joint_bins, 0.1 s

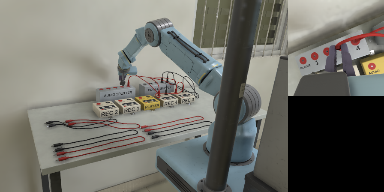R joints -13 58 -15 67 -9 21 20, 826 46 140, 62 -13 -77, -21 -98 0, 10. Torso joints 521. Base. Camera -408 621 519, 81 -48 -33, -50 -87 5

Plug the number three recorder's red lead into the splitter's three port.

128 128 128 128 128 128 128 0 128 128 128 128
